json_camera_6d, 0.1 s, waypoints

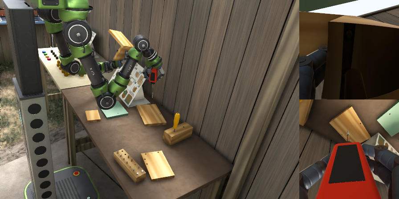R 20 -124 1361, -3 63 77, -97 -21 13, 35, tips 0 -27 144, 12 25 145, -12 25 146. L -181 -361 1778, 55 -67 -49, 59 73 -33, 11, tips 0 12 144, 12 -16 146, -12 -16 146. Base. Camera 1781, 11 -87 -48
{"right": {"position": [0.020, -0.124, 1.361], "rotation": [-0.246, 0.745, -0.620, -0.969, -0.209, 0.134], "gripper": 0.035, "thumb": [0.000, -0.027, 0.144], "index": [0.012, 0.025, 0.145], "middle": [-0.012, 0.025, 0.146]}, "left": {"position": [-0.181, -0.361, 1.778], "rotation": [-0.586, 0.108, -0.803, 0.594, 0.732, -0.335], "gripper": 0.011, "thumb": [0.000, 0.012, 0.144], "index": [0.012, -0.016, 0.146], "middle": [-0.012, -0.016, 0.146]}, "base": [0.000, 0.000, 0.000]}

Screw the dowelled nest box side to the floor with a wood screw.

{"right": {"position": [0.024, -0.166, 1.396], "rotation": [-0.110, 0.790, -0.603, -0.991, -0.131, 0.010], "gripper": 0.020, "thumb": [0.000, 0.015, 0.121], "index": [0.012, -0.007, 0.132], "middle": [-0.012, -0.008, 0.132]}, "left": {"position": [-0.181, -0.362, 1.777], "rotation": [-0.586, 0.108, -0.803, 0.593, 0.733, -0.335], "gripper": 0.000, "thumb": [0.000, -0.024, 0.117], "index": [0.012, 0.017, 0.128], "middle": [-0.012, 0.017, 0.128]}, "base": [0.000, 0.000, 0.000]}
